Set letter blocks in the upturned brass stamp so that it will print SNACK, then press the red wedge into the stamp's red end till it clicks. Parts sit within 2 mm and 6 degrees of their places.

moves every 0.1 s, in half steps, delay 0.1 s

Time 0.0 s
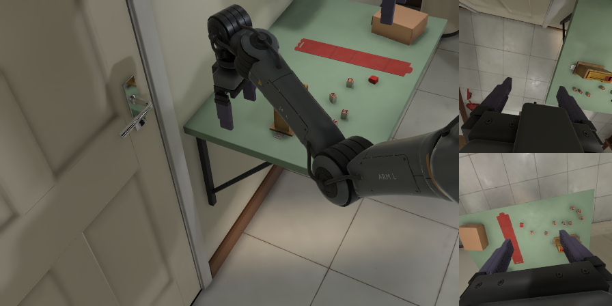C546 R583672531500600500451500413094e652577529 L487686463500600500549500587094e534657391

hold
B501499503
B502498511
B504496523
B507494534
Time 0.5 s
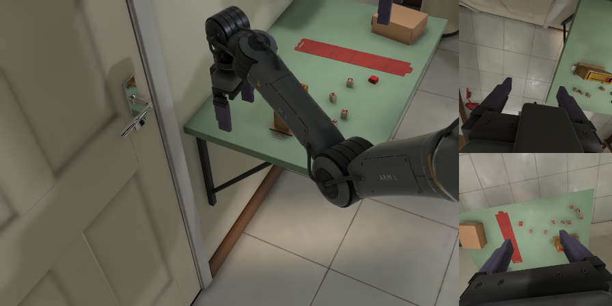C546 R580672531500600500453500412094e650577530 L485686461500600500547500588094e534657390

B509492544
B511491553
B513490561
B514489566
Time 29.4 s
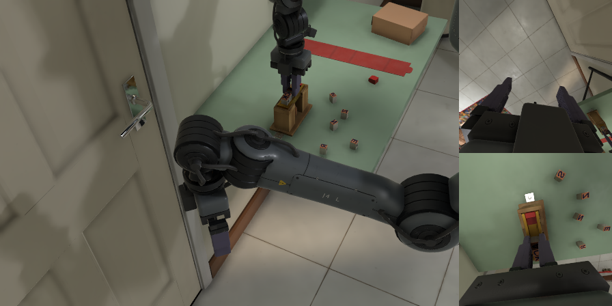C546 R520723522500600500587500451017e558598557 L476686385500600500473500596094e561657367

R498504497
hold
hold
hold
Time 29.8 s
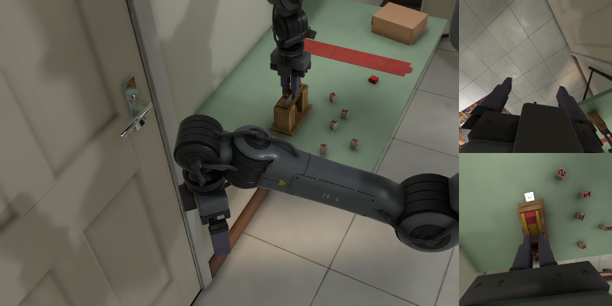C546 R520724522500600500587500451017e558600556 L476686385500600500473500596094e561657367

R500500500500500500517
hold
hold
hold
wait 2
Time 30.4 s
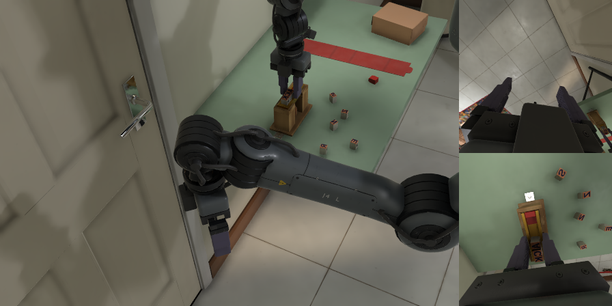C546 R520724522500600500587500451034e558600556 L476686385500600500473500596094e561657367

R503484500500498500500
R508456497500492500500
R521446492500472500500
R545456480500444500500
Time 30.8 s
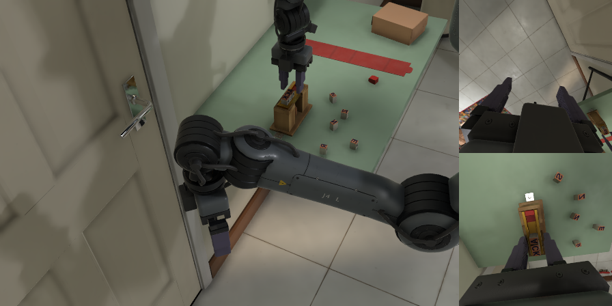C546 R521717521500600500590500456034e558595557 L476686385500600500473500596094e561657367

R563484472500426500500
R568516471500420500500
R566544472500420500500
R562564473500424500500
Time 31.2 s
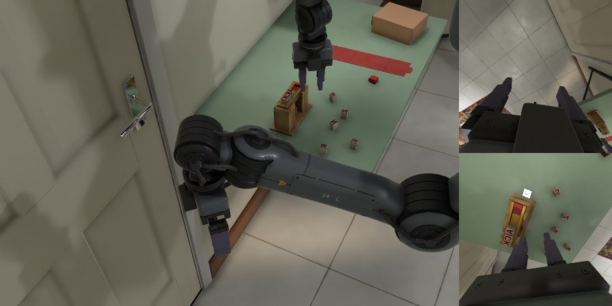C546 R534717516500600500599500511034e558587556 L476686385500600500473500596094e561657367

R554568476500434500500
R545558480500446500500
R529538489500466500500
R512516496500486500500
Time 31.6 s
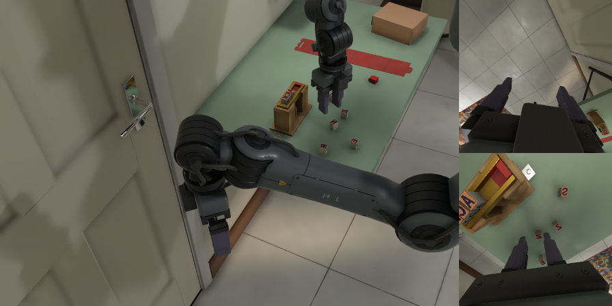C546 R545729511500600500586500552034e559600557 L476686385500600500473500596094e561657367

hold
hold
hold
R500526500
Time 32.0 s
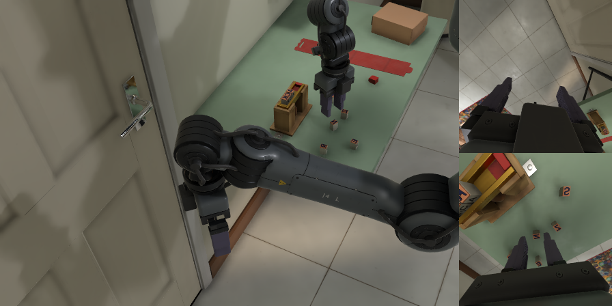C546 R546731510500600500582500557034e560602557 L476686385500600500473500596094e561657367

R498550501
R502554499
R502546499500498500500
R500528500
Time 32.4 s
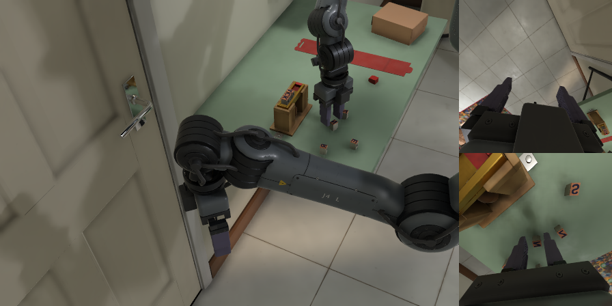C546 R546739510500600500582500557034e561610556 L476686385500600500473500596094e561657367

hold
hold
hold
R500500500500500500466
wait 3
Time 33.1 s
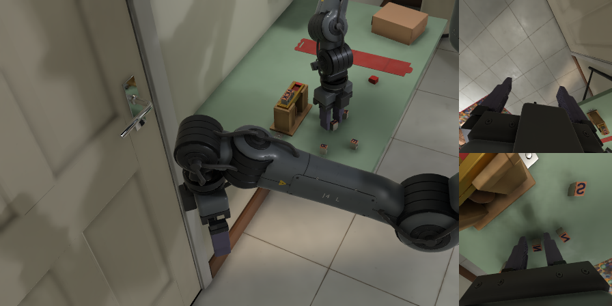C546 R546743510500600500582500558034e562614556 L476686385500600500473500596094e561657367

hold
hold
R500494500
R498468501500504500500
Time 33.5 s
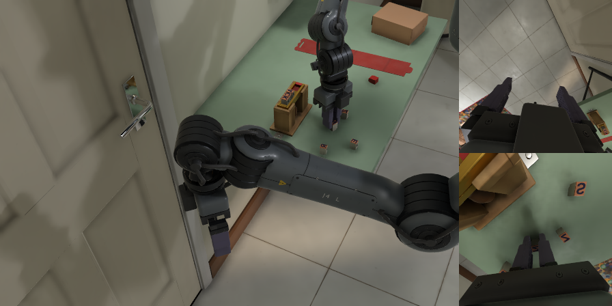C546 R546743510500600500582500558017e562614556 L476686385500600500473500596094e561657367

R492438506500510500500
R477418516500528500500
R463410524500548500500
R455408530499558498500
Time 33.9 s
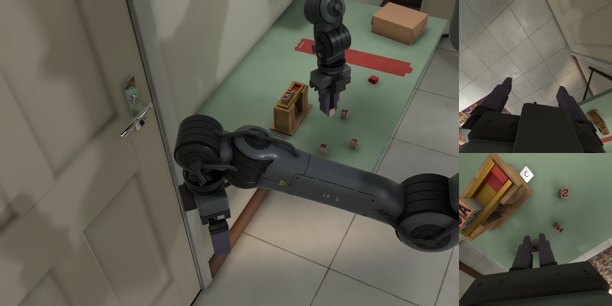C546 R543728513500600500590500544017e559601557 L476686385500600500473500596094e561657367

R453414531499562498500
R448436534500570500500
R442464539500578500500
R439492541500582500500
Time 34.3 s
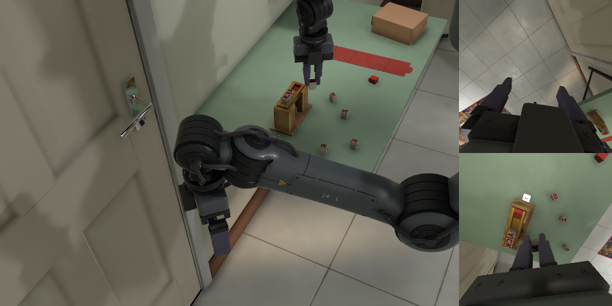C546 R532712520500600500600500494017e558582555 L476686385500600500473500596094e561657367

R444514538500576500500
R466538522500548500500
R490552507
R502536499
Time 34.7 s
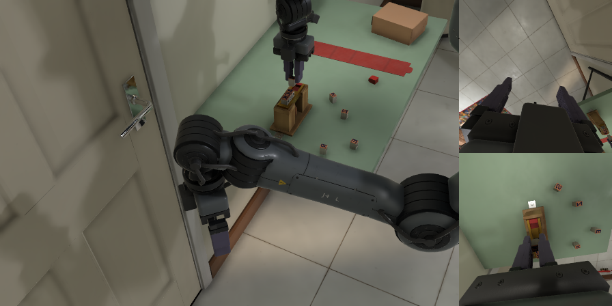C546 R522715527500600500588500452017e558587556 L476686385500600500473500596094e561657367

R502512499
hold
hold
R500500500
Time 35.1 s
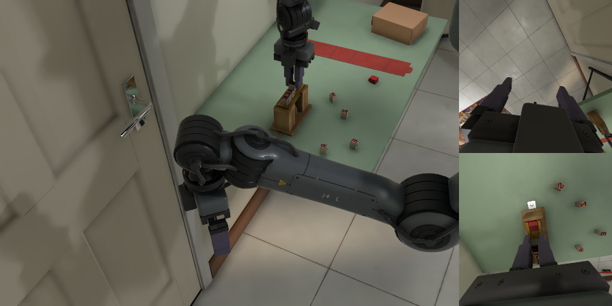C546 R522720527500600500587500451017e558592556 L476686385500600500473500596094e561657367

hold
hold
R500502500
R502506499
R502508499
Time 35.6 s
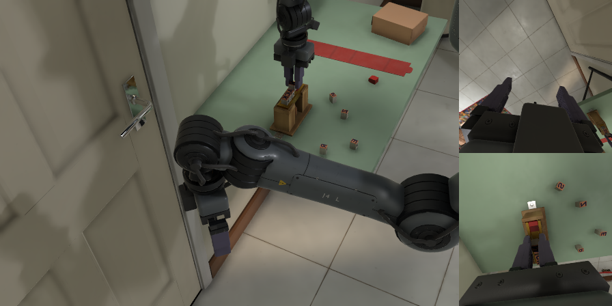C546 R522720527500600500587500451017e558592556 L476686385500600500473500596094e561657367

R502508499
R500508500
R500508500
R499506498
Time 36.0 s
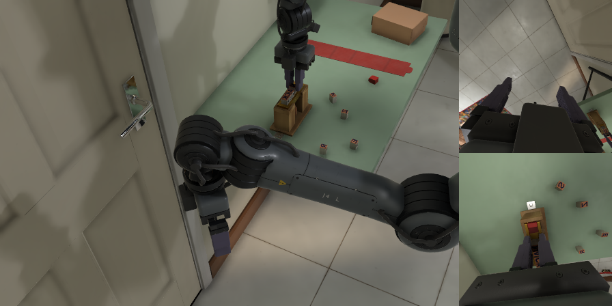C546 R523722527500600500587500451017e558594557 L476686385500600500473500596094e561657367

R498506497
R497506495
R497504495
hold
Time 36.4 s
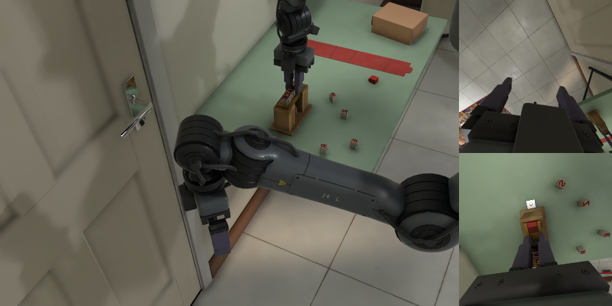C546 R522723526500600500587500451017e558596557 L476686385500600500473500596094e561657367

hold
R500500500
hold
R500500500500500500517
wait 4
